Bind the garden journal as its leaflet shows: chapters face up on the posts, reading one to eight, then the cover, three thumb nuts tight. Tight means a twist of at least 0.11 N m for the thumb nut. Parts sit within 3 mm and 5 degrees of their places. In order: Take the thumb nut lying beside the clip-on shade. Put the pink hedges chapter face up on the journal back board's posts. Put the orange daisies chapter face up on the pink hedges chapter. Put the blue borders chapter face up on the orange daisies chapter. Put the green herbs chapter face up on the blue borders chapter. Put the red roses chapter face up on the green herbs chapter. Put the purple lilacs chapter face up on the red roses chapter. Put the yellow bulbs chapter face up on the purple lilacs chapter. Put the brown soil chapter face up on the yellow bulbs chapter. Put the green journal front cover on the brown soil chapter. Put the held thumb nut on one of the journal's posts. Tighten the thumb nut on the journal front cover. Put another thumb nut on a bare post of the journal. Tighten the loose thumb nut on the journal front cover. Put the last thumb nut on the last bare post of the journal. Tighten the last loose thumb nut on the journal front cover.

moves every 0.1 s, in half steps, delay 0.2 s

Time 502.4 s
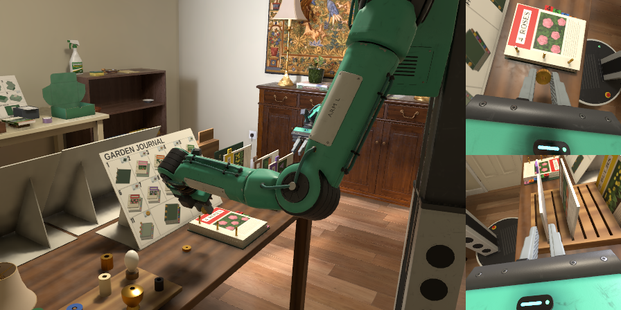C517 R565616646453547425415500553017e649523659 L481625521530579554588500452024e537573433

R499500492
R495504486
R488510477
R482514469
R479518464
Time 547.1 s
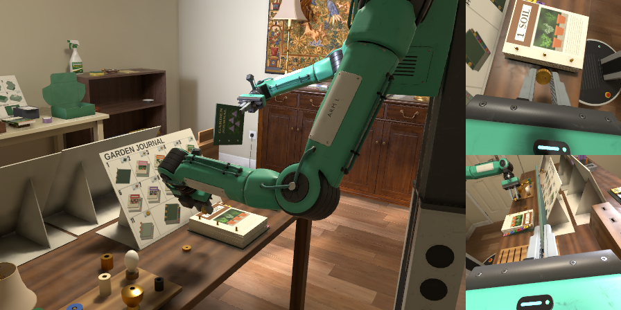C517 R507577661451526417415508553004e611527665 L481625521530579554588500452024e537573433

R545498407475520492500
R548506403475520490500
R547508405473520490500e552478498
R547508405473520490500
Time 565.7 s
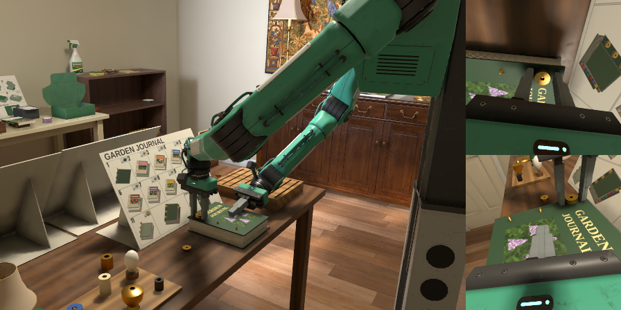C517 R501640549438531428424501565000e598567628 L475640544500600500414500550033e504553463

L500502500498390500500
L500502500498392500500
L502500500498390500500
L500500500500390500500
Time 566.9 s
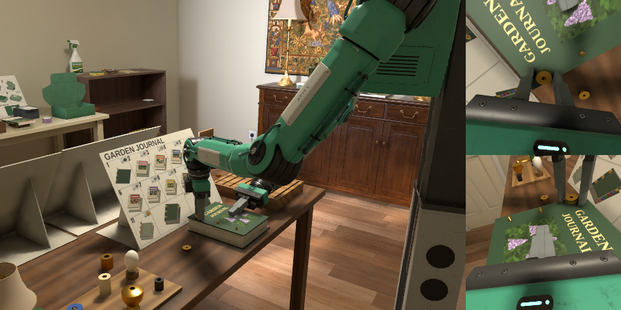C517 R501640549438531428424501565000e598567628 L475640543500600500538500407033e524568467

L498500500498392500500
L500500500498390500500
L500500500500408500500
L500500500500452500500e513504509
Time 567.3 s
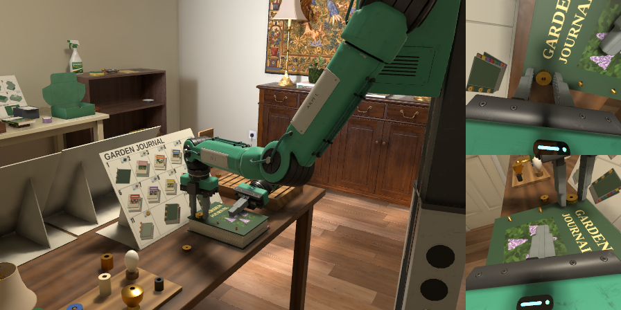C517 R501640549438531428424501565000e598567628 L475640544500600500594500466033e532572472

L500500498
hold
L500500498500500500485
hold
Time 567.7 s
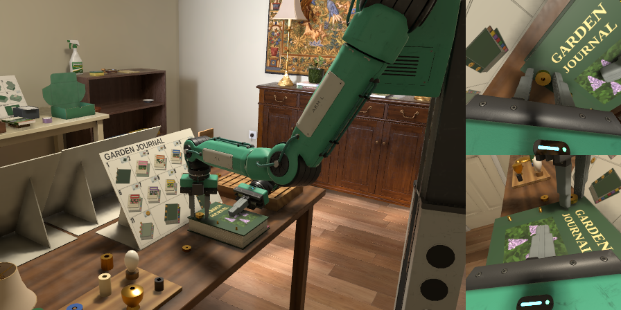C517 R501640549438531428424501565000e598567628 L475640544500600500600500498033e536573475

hold
hold
L500500500500518500500
L500500500500560500500
L500500498502596500500
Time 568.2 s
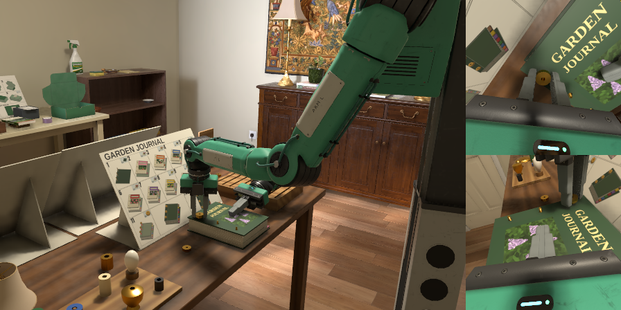C517 R501640549438531428424501565000e598567628 L475640543500600500600500498024e536573475

L500500498502608500500e460484471
L498500498502610502500
L498500498502608502500
L498500498502608500500
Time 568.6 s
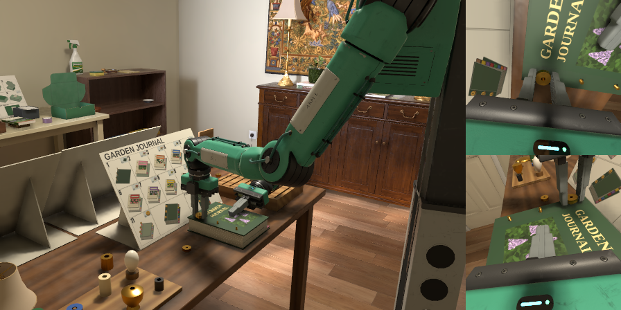C517 R501640549438531428424501565000e598567628 L475640544500600500581500441024e530571471

L498500498500610500500e457476483
L496500500502610502500
L496500500502610502500
L496500500502610502500
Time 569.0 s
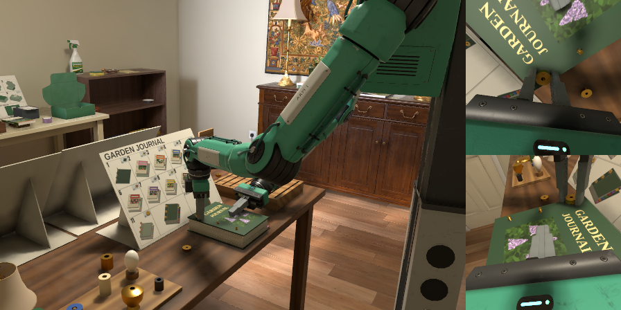C517 R501640549438531428424501565000e598567628 L475640543501600500522500402024e521567466

L496500500502610500500
L496500500502610500500
L496500500502610502500e464472495
L498500500502610502500
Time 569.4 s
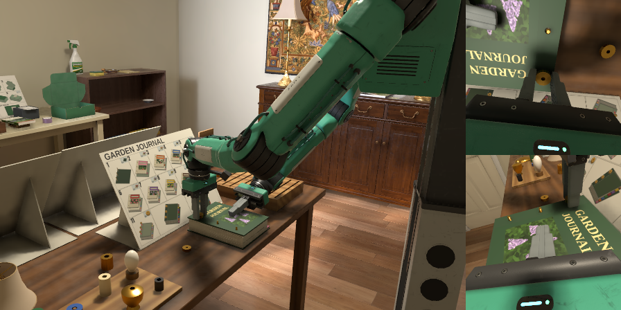C517 R501640549438531428424501565000e598567628 L475640543501600500434500425024e514562464

L498500500502610502500
L498500500502612502500
L498500500500610500500
L498500500500610500500
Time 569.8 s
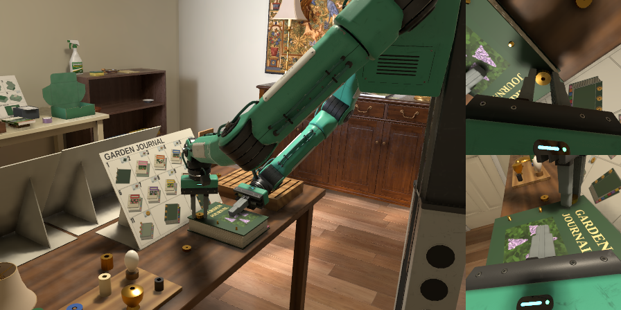C517 R501640549438531428424501565000e598567628 L475640543500600500400500498024e508557463

L498500500502610500500e474472502
L498500500502612500500
L498500498502610502500
L498500498502610502500
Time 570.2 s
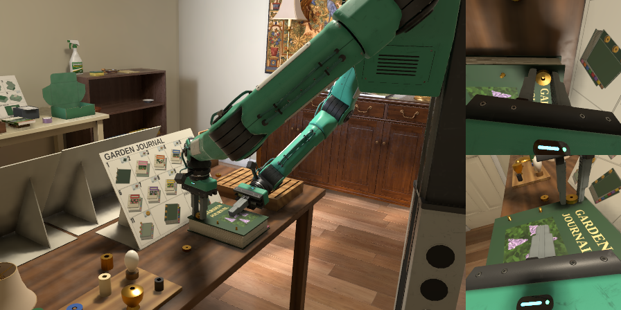C517 R501640549438531428424501565000e598567628 L475640544500600500425500566024e502551463

L500500498500608500500
L500498498500608500500
L498498496500612500500e479474506
L498498496500610500500
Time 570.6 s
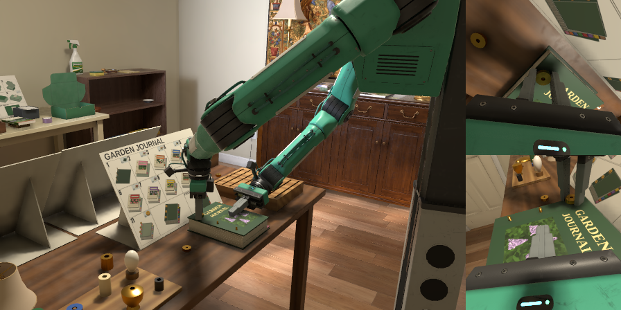C517 R501640549438531428424501565000e598567628 L475640544500600500508500600024e498547464

L498498496502610500500
L498498494502594500500
L496498494500550500500
hold
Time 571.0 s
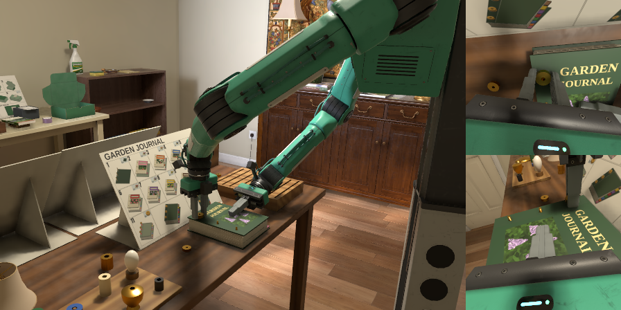C517 R501640549438531428424501565000e598567628 L475640544500600500579500561024e495542465

hold
L500500498500500500500
hold
hold
hold
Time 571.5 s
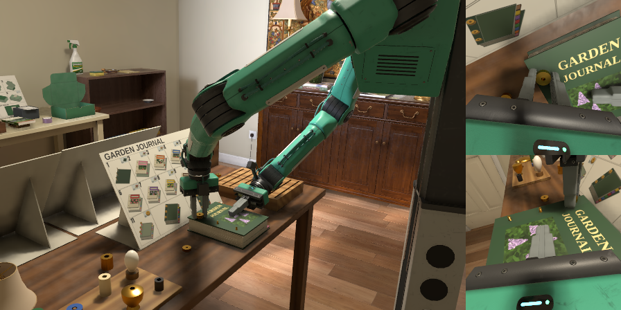C517 R501640549438531428424501565000e598567628 L475640544500600501591499541024e494541466

L500500498500500500500
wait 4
L500500500500500500514
L500500500500500500509
hold
hold
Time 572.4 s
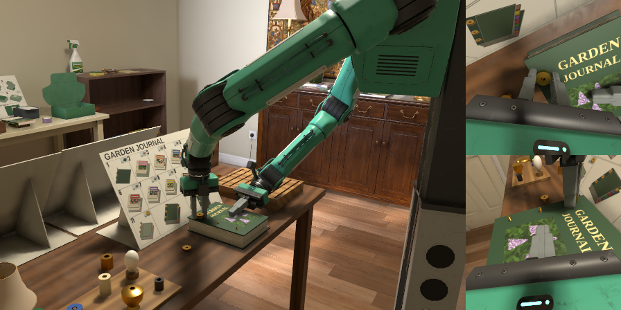C517 R501640549438531428424501565000e598567628 L475640544500600501591499541025e494541466

L498500498498476500500
L496498496498434500500
L498498494498402500500
L500500496500390500500
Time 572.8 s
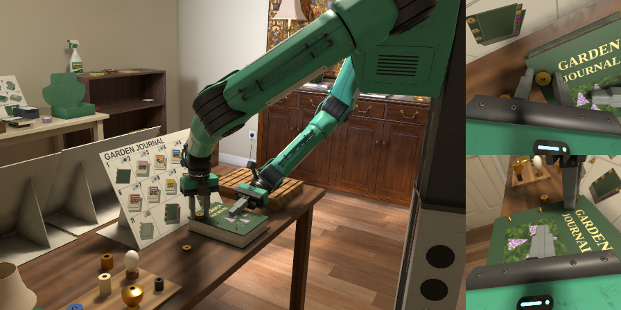C517 R501640549438531428424501565000e598567628 L475641544500600500588500547033e494541466

L500500500500390500500
L500502500498390500500e514518499
L500500500498392500500
L500500500500390500500
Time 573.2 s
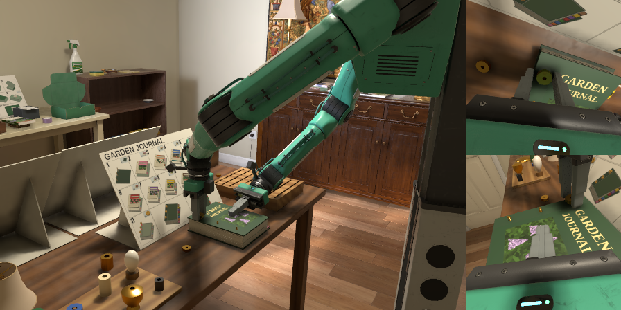C517 R501640549438531428424501565000e598567628 L475640543500600501529500596033e498546463

L500500500500388500500
L502500500498388500500
L502500500498390500500
L500500500498390500500
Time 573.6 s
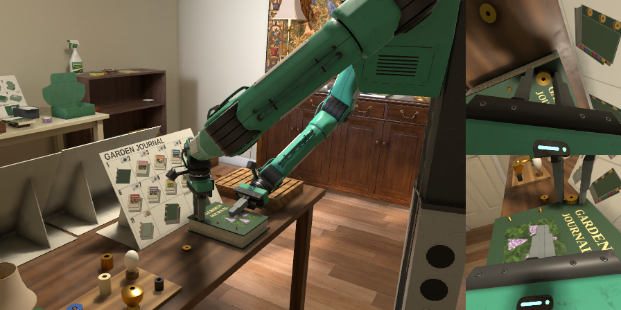C517 R501640549438531428424501565000e598567628 L475640543500600500459500591033e501551462

L500502498498392500500e522520502
L500502498500390500500
L498500500500390500500
L500500500498390500500
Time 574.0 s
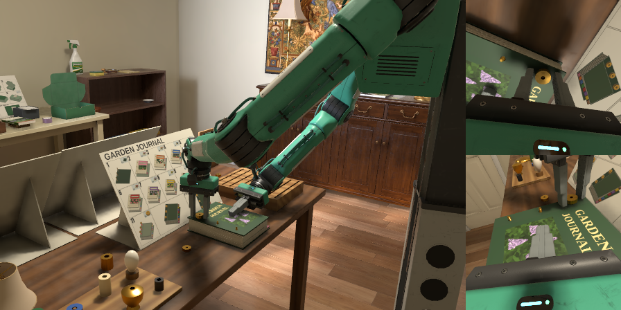C517 R501640549438531428424501565000e598567628 L475640544500600499402500520033e507556463

L500500500498390500500
L502500500500390500500
L500500500500390500500e527520508
L500500500498392500500
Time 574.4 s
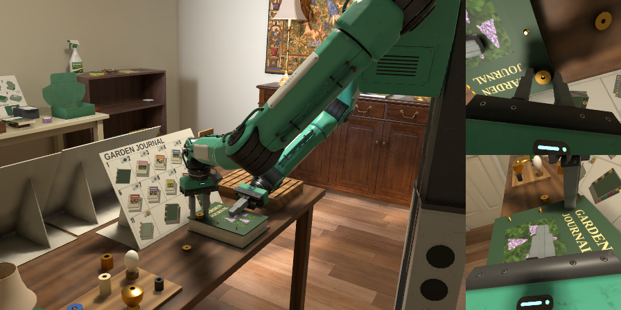C517 R501640549438531428424501565000e598567628 L475640544500600500419500442033e513562464

L500500500498390500500
L502502500498390500500
L500500500500392500500
L500500500500390500500e533518517
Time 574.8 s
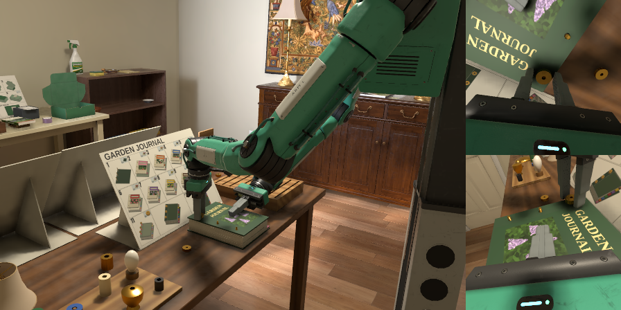C517 R501640549438531428424501565000e598567628 L475640543500600500489500401033e520566466

L500500500498390500500
L498500500498392500500
L500500500500392500500
L500500500500390500500e536512525
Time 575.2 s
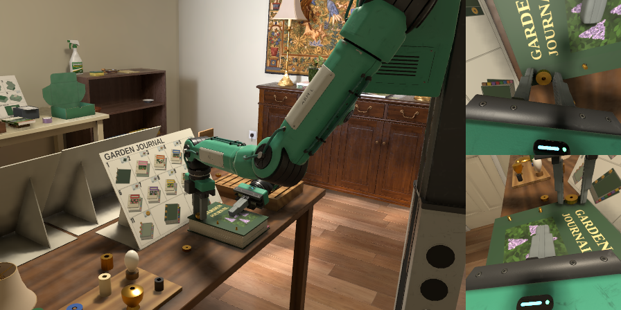C517 R501640549438531428424501565000e598567628 L475640544500600500566500425033e528570470

L500500500498412500500
L500500500498456500500
hold
hold
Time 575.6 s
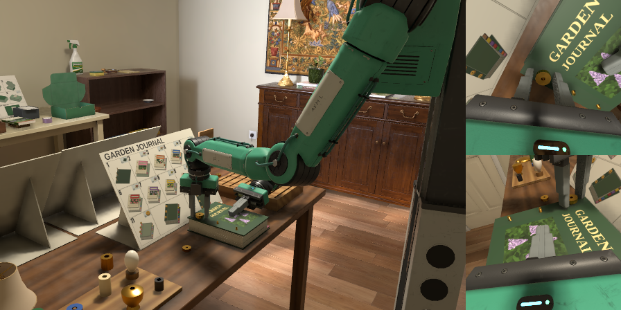C517 R501640549438531428424501565000e598567628 L475640544500600501599500486033e536573475

L498498498500500500485
hold
hold
hold
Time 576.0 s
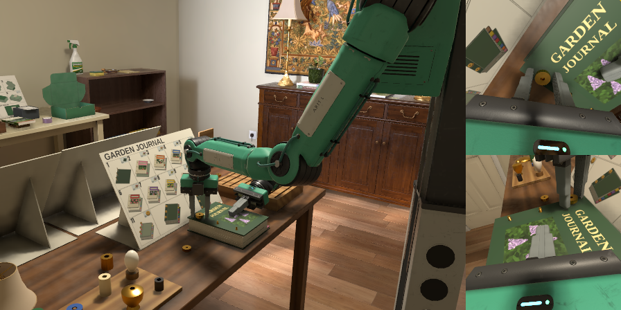C517 R501640549438531428424501565000e598567628 L475640543500600500600500497025e536573476

L500500500500522500500
L500500500502566500500
L500500500502598500500
L500500498502608500500e458486471
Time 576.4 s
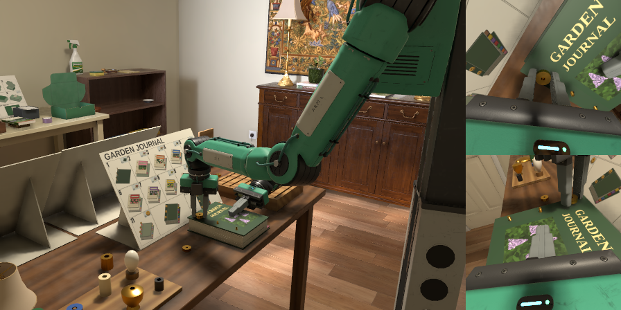C517 R501640549438531428424501565000e598567628 L475640543500600500599500484024e536573475

L498500498502608500500
L498500498502610500500
L498500498502610502500
L498500500502610502500
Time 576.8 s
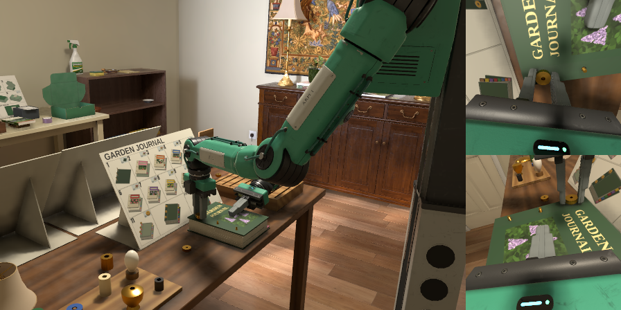C517 R501640549438531428424501565000e598567628 L475640543501600500557500418024e528570470

L496500500502608502500e459476485
L496500500502610500500
L496500500502610500500
L496500500502610502500
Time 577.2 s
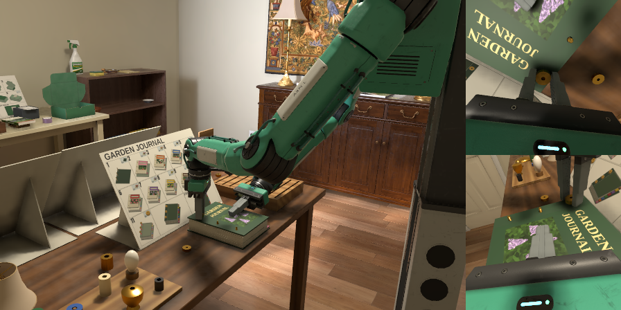C517 R501640549438531428424501565000e598567628 L475640543500600500477500403024e520566466

L496500500502610502500
L496500502502610500500e464474493
L498500502502612500500
L498500502502610500500
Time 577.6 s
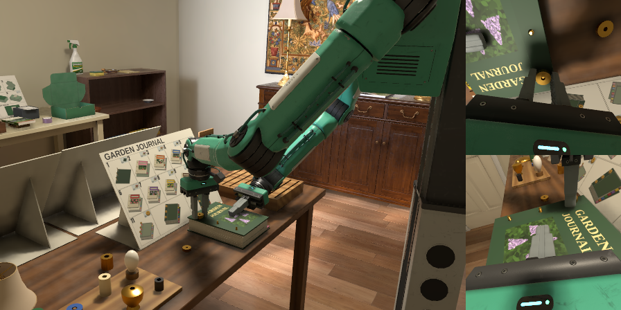C517 R501640549438531428424501565000e598567628 L475640543500600499418500442024e513561463

L498500502502610500500
L498500500502610500500
L498500500502610500500e474472500
L498500500502610502500
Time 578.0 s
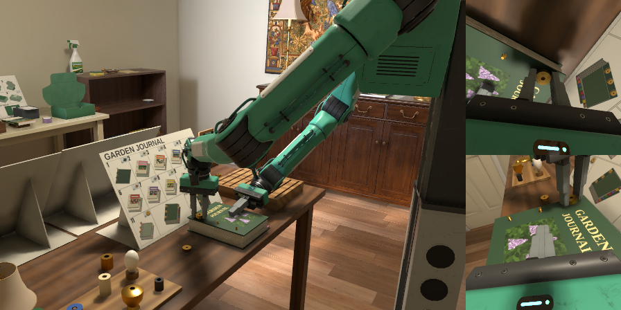C517 R501640549438531428424501565000e598567628 L475640543500600499405500532024e506556463

L500500500502610502500
L500500500502610500500
L500500498502610500500
L500500498502610500500e477474506
